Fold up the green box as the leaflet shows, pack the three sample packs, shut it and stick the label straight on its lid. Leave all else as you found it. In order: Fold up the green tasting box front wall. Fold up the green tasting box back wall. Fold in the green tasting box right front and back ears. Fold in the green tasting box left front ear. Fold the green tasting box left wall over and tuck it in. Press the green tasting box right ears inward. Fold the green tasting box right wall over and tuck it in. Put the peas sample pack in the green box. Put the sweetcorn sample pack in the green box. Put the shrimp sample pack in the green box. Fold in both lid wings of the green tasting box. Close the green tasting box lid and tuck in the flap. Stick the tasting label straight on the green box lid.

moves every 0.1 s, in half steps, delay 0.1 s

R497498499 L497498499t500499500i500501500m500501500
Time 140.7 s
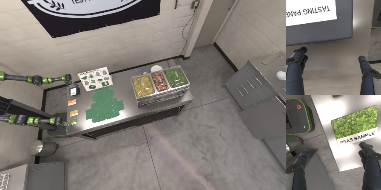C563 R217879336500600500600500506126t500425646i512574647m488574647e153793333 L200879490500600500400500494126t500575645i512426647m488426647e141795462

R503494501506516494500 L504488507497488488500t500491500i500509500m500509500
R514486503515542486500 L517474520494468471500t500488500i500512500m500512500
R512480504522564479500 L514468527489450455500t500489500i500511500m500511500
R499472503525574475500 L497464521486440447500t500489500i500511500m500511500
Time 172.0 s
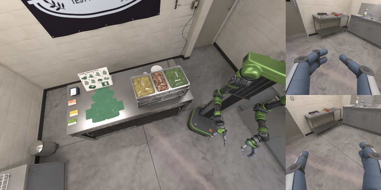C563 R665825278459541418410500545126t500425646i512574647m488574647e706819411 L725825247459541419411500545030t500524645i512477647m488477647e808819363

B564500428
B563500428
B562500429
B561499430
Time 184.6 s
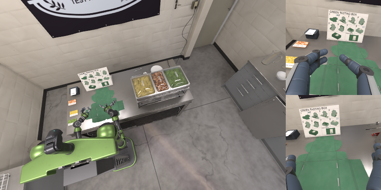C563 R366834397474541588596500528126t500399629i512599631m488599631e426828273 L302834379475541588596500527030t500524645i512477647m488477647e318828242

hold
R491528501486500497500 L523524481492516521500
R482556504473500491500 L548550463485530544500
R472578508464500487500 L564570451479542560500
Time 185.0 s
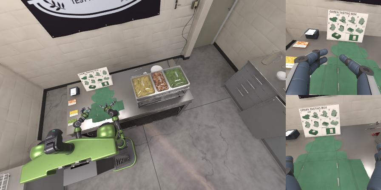C563 R366835397474542587596500528126t500397627i512602629m488602629e425828274 L302835378475541588597503526030t500524645i512477647m488477647e318828242

R469584510459500488500 L569574448477548566500
R469586510458500486500 L569574448476550567500
R469586510458500486500 L568574446476550567500
R470586509457502484500 L568574446477550566500
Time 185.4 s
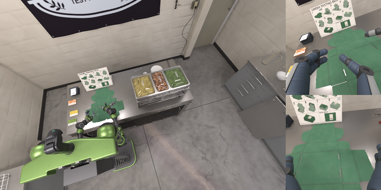C563 R361850399478562575596500528126t500397627i512602629m488602629e422829283 L314847370483544588592539498030t500524645i512477647m488477647e317827236

R470586509457502484500 L567576445477550566500
R469584507457502484500 L568574446477552566500
R468584508457502484500 L566574447477552566500
R468584508457502484500 L565574446477552566500
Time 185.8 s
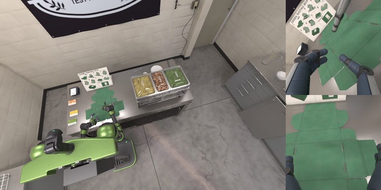C563 R356865401485580558596497528126t500397627i512602629m488602629e417829295 L325860361490551586565569467030t500524645i512477647m488477647e313827233

R469582507458502486500 L565572446478550563500
R472576508461502486500 L560566449480546559500
R475568506467502488500 L553556456484542550500
R485558502479502492500 L535538469489528535500
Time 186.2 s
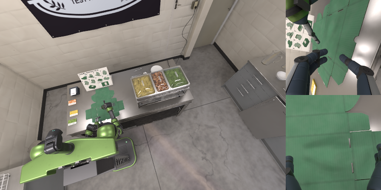C563 R351880402494593537596495527126t500397627i512602629m488602629e410826308 L336873353494558581523580444030t500524645i512477647m488477647e308827235

R494552499488500496500
R501546497
R501540497
R501534497
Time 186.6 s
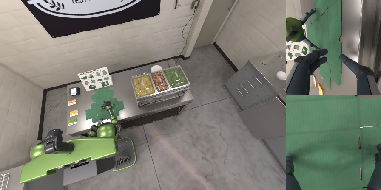C563 R349889402498596528596494527126t500397627i512602629m488602629e406823315 L341878349494561579504579439030t500524645i512477647m488477647e307827237

R502534496
R502532496
hold
hold
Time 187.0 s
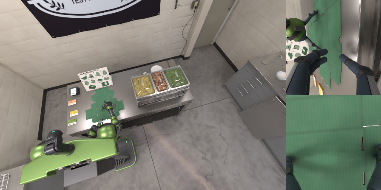C563 R349891402494596527596498528126t500396626i512602629m488603628e406823316 L341878348494561579504579439030t500524645i512477647m488477647e307827238

hold
Rt500502501
Rm500499501
Rt500502502
Rt500501501 L499502506
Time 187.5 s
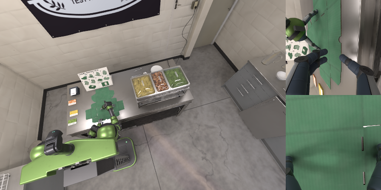C563 R349891402494596527596498528126t500397627i512602629m488603628e406823316 L341878348494561579504579439030t500524645i512477647m488477647e307827238

Rm500497502
hold
Rm500497502
hold
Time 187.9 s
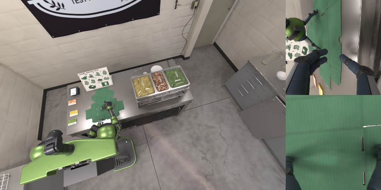C563 R349891402494596527596498528126t500396626i512602629m488603628e406823316 L341878349494561579504579439030t500524645i512477647m488477647e307827238

hold
Rt500503503m500498502 L499508506
Rt500504503 L496516509
L496522512
Rm500497502 L496522512
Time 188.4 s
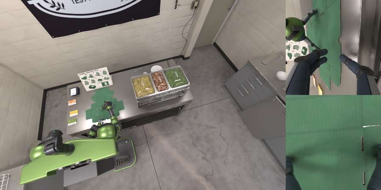C563 R349891402494596527596498528126t500396626i512602629m488604627e406823316 L341879349494561579504579439030t500524645i512477647m488477647e307827238

Rm500496503 L496520512
Rt500503502 L495518515
Rm500495503 L494514520
L493508523
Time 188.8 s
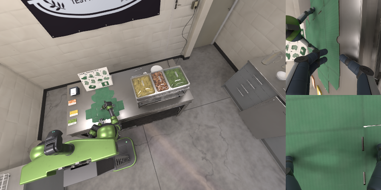C563 R349891402494596527596498528126t500397627i512602629m488604627e406823316 L340883351494561579504579439030t500524645i512477647m488477647e308828240

Rm500495503 L492504526
Rm500495503 L492502526
L494502520t500502501
L494502518
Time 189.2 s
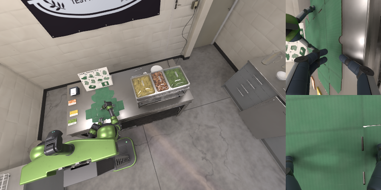C563 R349891402494596527596498528126t500397627i512602629m488603628e406823316 L339883354495562578504578438030t500524645i512477647m488477647e310828242

Rm500496503 L496500517
L494496518
L494492518
Rt500502502 L496490517
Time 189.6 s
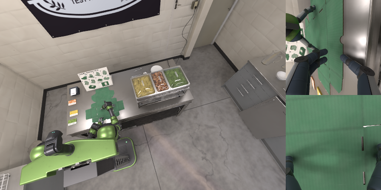C563 R349891402494596527596498528126t500397627i512602629m488603628e406823316 L339882354495563578504578438032t500527646i512477647m488477647e310828243

Rm500495504 L496488517t500496500
L498486515
L496482517t500492499
Rt500504504m500495504 L496478517t500490498
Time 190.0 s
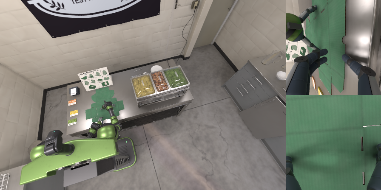C563 R349891403495596528596497527126t500395625i512602629m488603628e406823316 L339880355495563578504578437037t500531647i512477647m488477647e310828243

Rt500505504 L495474519t500488498
L495468522t500487498
Rt500506505 L495462529t500486497
Rt500506505 L494456536t500485497
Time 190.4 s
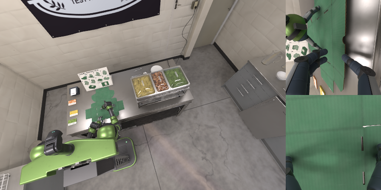C563 R348891403495596528596498527126t500396626i512602629m488603628e406823317 L338876356495563577504578437036t500530647i512477647m488477647e311828244

L490456541t500492498
Rm500494504 L490460537t500503501
L492470526t500506501
Rt500506505 L495484510500502500500t500506501
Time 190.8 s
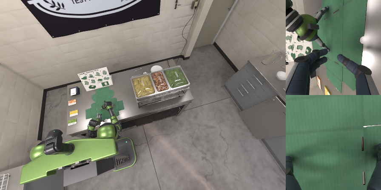C563 R348891403495596527596498527126t500396626i512602629m488603628e406823316 L337869363495562579504579438025t500519645i512477647m488477647e313829248

Rm500494504 L492502476497516499500
L488514446493530500500
Rt500507505 L481528432494542501500
L476538435496548500500
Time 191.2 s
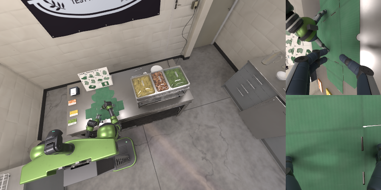C563 R349891403495596527596498527126t500396626i512602629m488602628e406823316 L336869358503563577498577437030t500524645i512477647m488477647e312829245

L474548446496550500500
Rt500507505m500494504 L472550459496550500500
L471550468492550503500
L471548476491546505500
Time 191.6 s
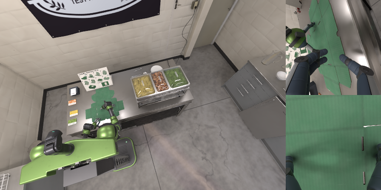C563 R348891403494596527596498527126t500397627i512602629m488603628e406823316 L332877349525565572479576438030t500524645i512477647m488477647e312827235

Rt500506505 L482534486493532504500
L491518494497518502500
L497506499
hold
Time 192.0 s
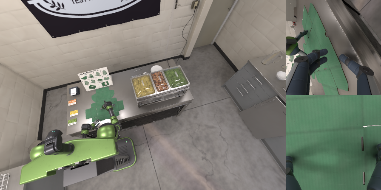C563 R348891403495596527596498527126t500396626i512602629m488603628e406823316 L329882346536568564467573441030t500524645i512477647m488477647e315827235

hold
hold
R506532491 L510500505502484499500
R505536490t500508506 L522500510504468500500
R505538490 L531502512506456499500
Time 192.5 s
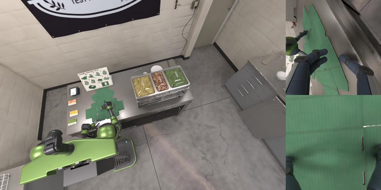C563 R348891403495596527596498527126t500396626i512602629m488602628e406823316 L329882347535568565468573440030t500524645i512477647m488477647e315827235

R505540490 L533502515508454497500
Rt500508506 L533502515508452497500
Rm500493505 L533502515508452497500
L534500517508452497500
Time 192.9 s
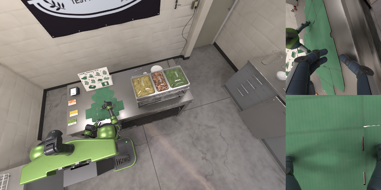C563 R348891403494596528596498527126t500397626i512602629m488603628e406823316 L334882349517565574484576437030t500524645i512477647m488477647e311827234

L531502516505456497500
R508540490 L520506518503468498500
Rm500492506 L509510518
L499510522
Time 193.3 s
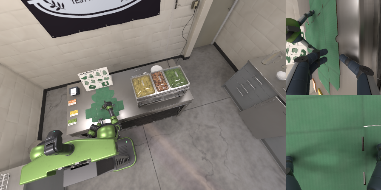C563 R348891403494596528596498527126t500397627i512602629m488603628e406823316 L339882351498562578501578438030t500524645i512477647m488477647e308827239

L493506523
L492504526
L492502526
Rm500491507 L495502519
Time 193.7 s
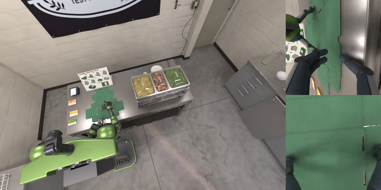C563 R348891403494596528596498527126t500397627i512602629m488603628e406823316 L338883354496562579503579438028t500523645i512477647m488477647e310828241

Lt500501501
hold
Rm500490507 L495504515503500501500t500500501
hold
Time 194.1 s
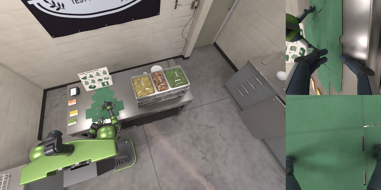C563 R348891403494596528596498527126t500397627i512602629m488603628e406823317 L338883355496563578503578437031t500525645i512477647m488477647e310828242

hold
Rm500490507 L497506514t500499501
hold
Rm500490507 L496504517
L494502518t500498501
Rm500489507 L495498519
L495496519
L495496519t500496500
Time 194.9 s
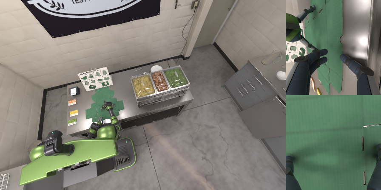C563 R348891403494596528596498527126t500397627i512602629m488603628e406823317 L338882355496563578503578437032t500526646i512477647m488477647e311828243

L495494519t500495499
Rt500507506 L495492519t500493498
L495488519
L495486519t500489498
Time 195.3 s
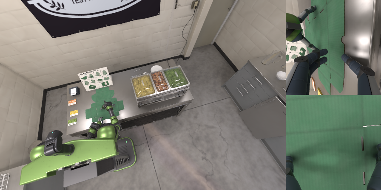C563 R348891403494596528596498527126t500397626i512602629m488602628e406823317 L338881356496563578504578437036t500530647i512477647m488477647e311828243

Rm500490507 L495482519t500487497
L494478520t500486497
Rt500510507m500491506 L494472525t500485497
Rt500510508 L493464530t500484497
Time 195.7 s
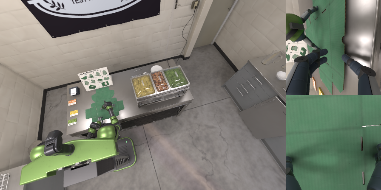C563 R349891403495596528596497526126t500395625i512602629m488602629e406823317 L338879356496563577504577437036t500530646i512477647m488477647e311828243

Rt500510508 L493458537t500483496
L491454546t500483496
Rm500491506 L487456555t500484496
L489466551
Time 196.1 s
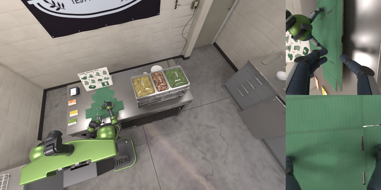C563 R348891403495596528597498526126t500397626i512602629m488602629e406823317 L337872358496563577503577437028t500522644i512477647m488477647e312829246

Rt500510507 Lt500505502
Rt500510508 L494494494500508500500t500510503
L491506459496522500500t500511503
L483520438494536501500
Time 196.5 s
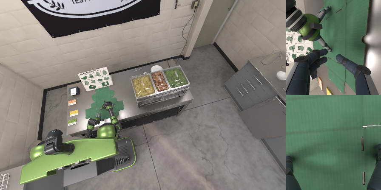C563 R348891403495596528597498526126t500397626i512602629m488602628e406823316 L335868364497562578502579438023t500517644i512477647m488477647e313829249

L477536432494546501500
L473546441496548500500
Rt500511508 L471550452496550500500
L471550464494550501500
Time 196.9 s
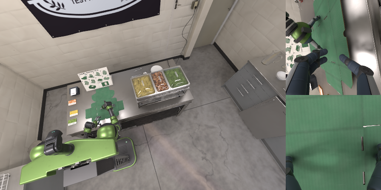C563 R348891403495596528597498526126t500396626i512602629m488602628e406823317 L333872354515564575487577437029t500524645i512477647m488477647e312828239

L470550474492550503500
L477542481492540503500
L485526491495526503500
Rm500491507
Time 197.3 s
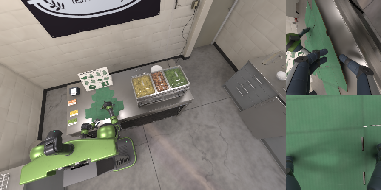C563 R348891403494596528597498526126t500397627i512602629m488602628e406823316 L328880348534567566469574440029t500524645i512477647m488477647e315827236

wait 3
Rt500509507m500489508
hold
L502502503
Rt500509507m500489508
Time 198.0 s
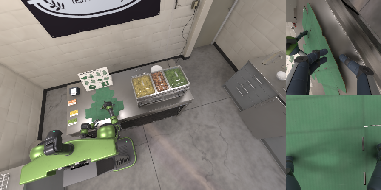C563 R348891403494596528597499526126t500397627i512602629m488604628e406823316 L327882347537568563466573441029t500524645i512477647m488477647e316827236

Rm500489508
Rm500488508 L500502504
hold
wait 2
Rm500489508 L495504515502500499500
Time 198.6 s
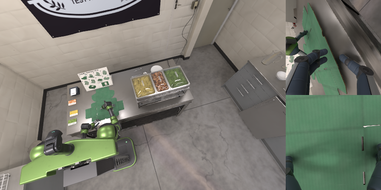C563 R348891403495596528597498526126t500397626i512602629m488602628e406823316 L328882347537568563466573441029t500524645i512477647m488477647e316827237

L490508530
L486506542502502499500
L486500546502500499500
L489478542505492497500
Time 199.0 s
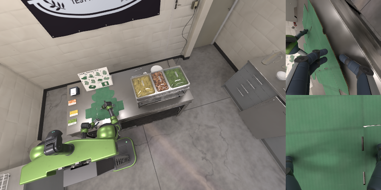C563 R348891403495596528597498526126t500397626i512602629m488603628e406823317 L327883351537567564466574442029t500524645i512477647m488477647e316828240

Rm500488508 L488452538509484495500
L488438541510480494500
L486434549511480495500
L483444564508482497500t500497499
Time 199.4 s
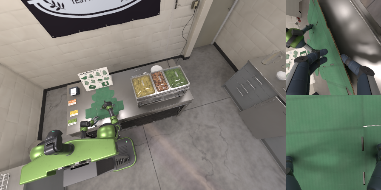C563 R348891403495596528597498526126t500397626i512602629m488602628e406823316 L324877357535564569472577443032t500527646i512477647m488477647e316828243

L482456574503486501500t500495499
Rt500510508 L481478583498490501500t500494499
L480496585497494502500t500494499
L479518584497496502500t500494499
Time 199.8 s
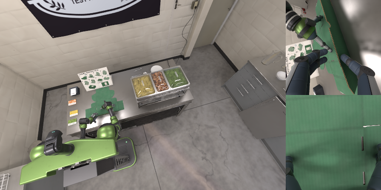C563 R348891403495596528597498526126t500397626i512602629m488602628e406823316 L322869367529562573477578442033t500527646i512477647m488477647e315829252

L482530577497498502500t500494499
L487528555
Rm500489508 L494514528t500495499
Rt500511509 L503492489t500498499
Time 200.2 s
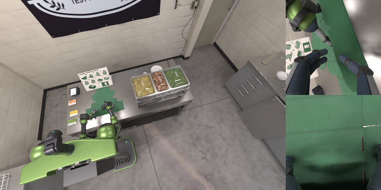C563 R348891403495596528597498526126t500396626i512602629m488602629e406823316 L319872379527564572478577440028t500522645i512477647m488477647e314829264

L510476459504500500500
L516478431506502499500t500501500
Rt500512509 L521490416506504499500t500502501
L522508411503510498500t500504501
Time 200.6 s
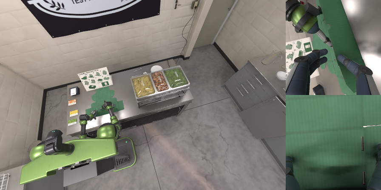C563 R348891403495596528597498526126t500396626i512602629m488602628e406823316 L320870374527563573478578441025t500519644i512477647m488477647e315829259

R507540489500496493500 L516520415501516497500
R507540489506496494500t500512509 L480518430491528489500t500503501
R509540488511498495500 L443510446482538478500
R509540488516498495500 L425504462480544472500
